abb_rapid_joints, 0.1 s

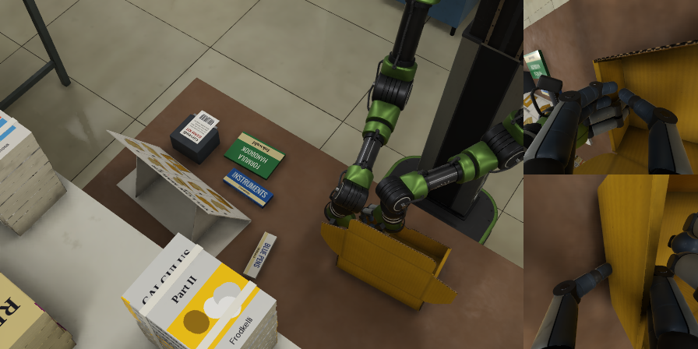R joints -14 17 68 -17 -87 -81, 546 -82 24, -4 39 -92, -10 92 39, 3, tips 0 -5 142, 12 15 145, -12 15 146. L joints -28 16 80 -9 -98 -75, 500 -56 94, -10 -50 -86, 17 84 -51, 5, tips 0 20 145, 12 0 142, -12 -6 142. Torso joints 734. Base. Camera 1324 248 1730, -40 -34 -85, -61 79 -3
T_ROB_R: MoveAbsJ [-14.3,16.7,68.2,-17.0,-87.3,-80.5], vmax, fine, tool0;
T_ROB_R: g_MoveTo 3.0;
T_ROB_R: Set_thumb [0.0,-5.4,141.6];
T_ROB_R: Set_index [11.5,14.8,145.5];
T_ROB_R: Set_middle [-11.5,14.6,145.8];
T_ROB_L: MoveAbsJ [-27.6,15.8,80.2,-9.1,-98.5,-74.7], vmax, fine, tool0;
T_ROB_L: g_MoveTo 5.5;
T_ROB_L: Set_thumb [0.0,20.0,145.3];
T_ROB_L: Set_index [11.5,0.5,141.6];
T_ROB_L: Set_middle [-11.5,-5.7,141.7];
Set_torso [733.5];
Set_base [0.0,0.0,0.0];

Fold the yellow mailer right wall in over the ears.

T_ROB_R: MoveAbsJ [-14.2,16.5,68.1,-16.9,-87.1,-80.5], vmax, fine, tool0;
T_ROB_R: g_MoveTo 0.0;
T_ROB_R: Set_thumb [0.0,19.4,125.8];
T_ROB_R: Set_index [11.5,-9.2,134.6];
T_ROB_R: Set_middle [-11.5,-7.8,135.3];
T_ROB_L: MoveAbsJ [-26.0,9.6,96.1,-7.5,-104.9,-60.0], vmax, fine, tool0;
T_ROB_L: g_MoveTo 14.5;
T_ROB_L: Set_thumb [0.0,20.2,145.4];
T_ROB_L: Set_index [11.5,-13.7,145.3];
T_ROB_L: Set_middle [-11.5,-13.8,145.0];
Set_base [0.0,0.1,0.0];
